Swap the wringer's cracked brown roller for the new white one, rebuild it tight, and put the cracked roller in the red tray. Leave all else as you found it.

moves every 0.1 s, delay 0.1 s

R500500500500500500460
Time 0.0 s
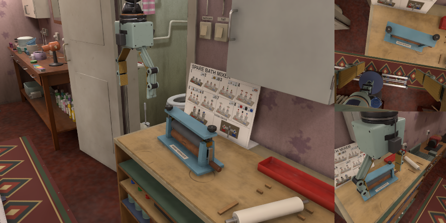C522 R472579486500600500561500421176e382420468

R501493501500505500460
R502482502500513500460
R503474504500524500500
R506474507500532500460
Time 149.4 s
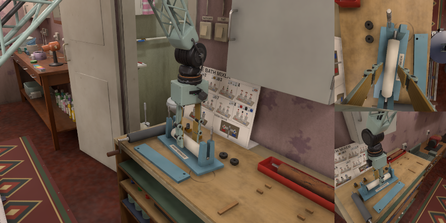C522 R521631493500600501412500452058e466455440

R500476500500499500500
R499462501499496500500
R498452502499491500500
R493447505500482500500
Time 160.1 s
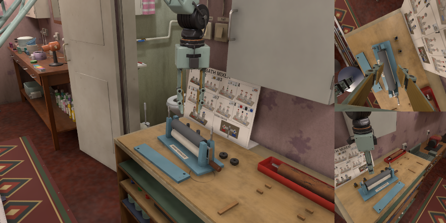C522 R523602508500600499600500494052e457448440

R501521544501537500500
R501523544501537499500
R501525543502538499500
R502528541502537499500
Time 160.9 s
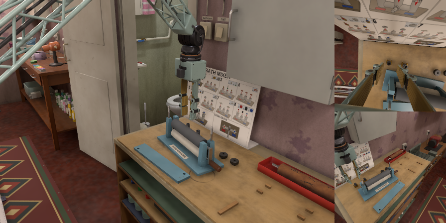C522 R524623539499600498551499414052e463474463

R500509502502503499500
hold
hold
hold
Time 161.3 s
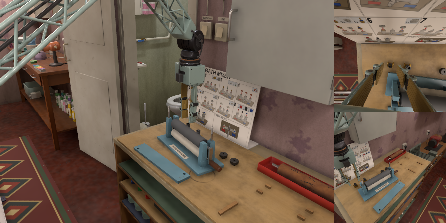C522 R524626539500600500548500412052e463475463

R501505500500500500494
R501511500
R501520500
R501524500
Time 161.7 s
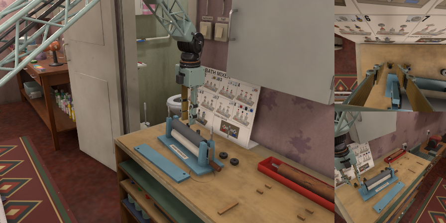C522 R524630539500600500548500412046e464477464

R501522500
R500515500
R499507500
hold
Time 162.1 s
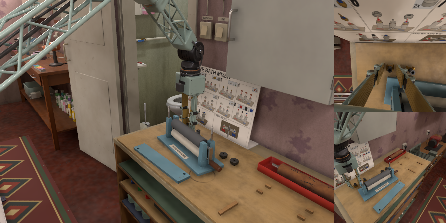C522 R524637539500600500548500412046e466481466

hold
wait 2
R500500500500500500460
R500500500500500500460
R500500500500500500460
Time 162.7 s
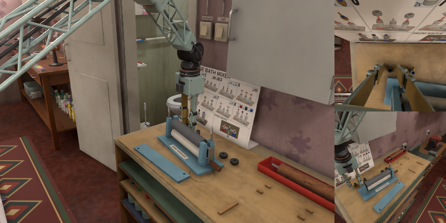C522 R524637539500600500548500412046e466481466

R500500500500500500460
hold
hold
R500499500
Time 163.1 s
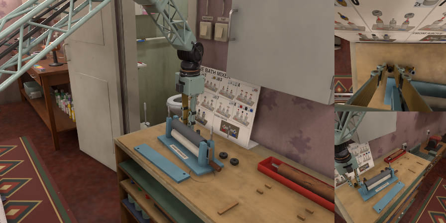C522 R524637539500600500548500412028e466481466

R500492500
R499483498
R495471495
R491464491
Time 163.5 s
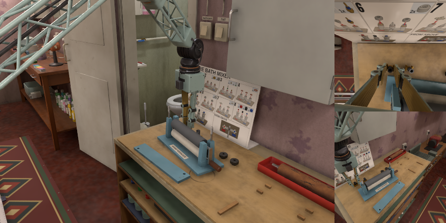C522 R523631539500600500548500412028e464476464

R486458486
R483456483
R481457481
R480458480
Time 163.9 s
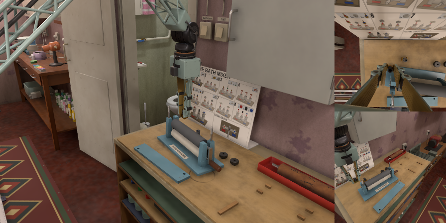C522 R517612532501600501548501412028e456460455

R480459480
R481461481
R483468483
R487477487
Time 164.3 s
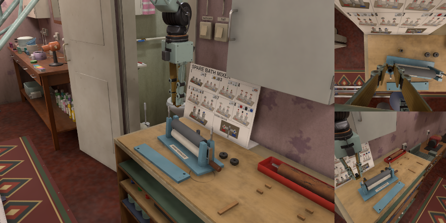C522 R509598525501600501548501412028e449449447

R491489491
R494498493
R497503496
R499501499
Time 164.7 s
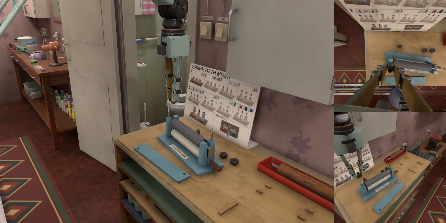C522 R506594521500600500548500412028e446443443

hold
hold
R501507499502500501500
R501515499504500502500
